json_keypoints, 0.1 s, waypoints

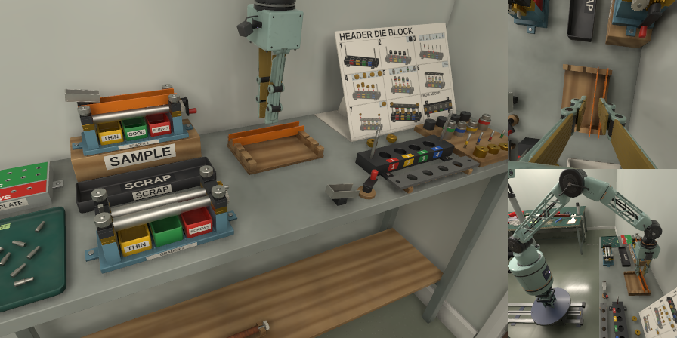R 951 -160 108, -1 1 -100, 100 -2 -1, 30. Base. Camera 235 219 472, 75 -36 -56, -42 -91 3
{"arm": {"points": [952.5, -161.2, 227.5, 926.0, -159.2, 107.9, 975.8, -160.1, 107.2]}, "base": [0.0, 0.0, 0.000]}

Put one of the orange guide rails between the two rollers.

{"arm": {"points": [955.1, -170.1, 225.5, 930.3, -170.3, 105.6, 979.4, -170.3, 105.5]}, "base": [-0.1, 0.0, 0.000]}
